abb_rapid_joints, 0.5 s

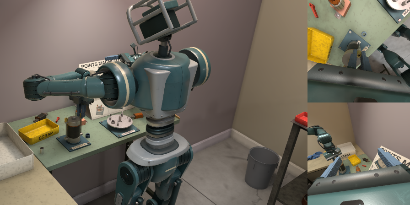R joints 27 11 2 94 90 -79 120, 527 -99 1145, 27 96 -7, 96 -27 6, 110. L joints 75 44 -92 115 -106 83 7, 390 156 970, 0 0 -100, -91 -42 0, 12. Torso joints 507. Base. Camera -1000 973 1891, 65 -61 -46, -64 -76 11
T_ROB_R: MoveAbsJ [26.7,11.3,1.7,94.4,89.5,-79.5,119.6], vmax, fine, tool0;
T_ROB_R: g_MoveTo 110.0;
T_ROB_L: MoveAbsJ [74.6,44.4,-92.1,114.8,-105.6,83.0,6.6], vmax, fine, tool0;
T_ROB_L: g_MoveTo 12.4;
Set_torso [507.5];
Set_base [0.0,0.0,0.0];

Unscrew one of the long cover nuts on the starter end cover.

T_ROB_L: MoveAbsJ [69.9,44.3,-86.6,114.7,-107.5,86.5,69.9], vmax, fine, tool0;
T_ROB_L: g_MoveTo 0.4;
Set_base [-0.1,0.0,0.0];
